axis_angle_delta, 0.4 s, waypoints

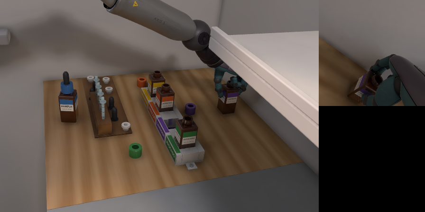R 744 -422 70, 13 -9 -99, 80 -58 15, 38, tips 15 19 124, 23 72 126, 6 72 125, -10 41 61, -21 40 55. Base. Camera -84 -709 534, 71 46 -53, 57 -82 7

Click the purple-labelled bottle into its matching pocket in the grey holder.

position: -1.0 0.3 4.4; gripper: 2.4; thumb: 0.1 1.2 -0.2; index: -0.1 -0.6 -0.1; middle: 0.0 -0.7 -0.2; ring: 0.0 0.1 -0.3; little: 0.0 0.0 -0.1
base: -0.1 0.0 0.0
